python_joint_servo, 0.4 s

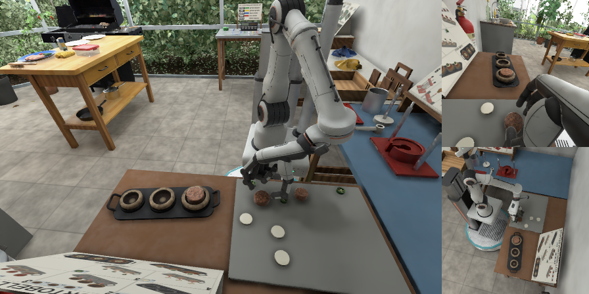R joints -28 -8 133 -71 87 137, 458 -1 51, 41 -12 -90, -26 -97 1, 32, tips 23 29 159, 22 104 161, 9 62 105, -14 57 94, -31 56 85. Torso joints 340. Camera 890 -6 580, -75 -22 -63, -25 97 -3
arm.servo_j([-0.484, -0.133, 2.329, -1.231, 1.516, 2.390])
arm.gripper.move(0.032)
arm.move_thumb(0.023, 0.029, 0.159)
arm.move_index(0.022, 0.104, 0.161)
arm.move_middle(0.009, 0.062, 0.105)
arm.move_ring(-0.014, 0.057, 0.094)
arm.move_little(-0.031, 0.056, 0.085)
torso.move(0.340)

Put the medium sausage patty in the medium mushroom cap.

arm.servo_j([-0.476, -0.109, 2.345, -1.214, 1.469, 2.425])
arm.gripper.move(0.024)
arm.move_thumb(0.024, 0.035, 0.155)
arm.move_index(0.023, 0.098, 0.156)
arm.move_little(-0.030, 0.056, 0.084)
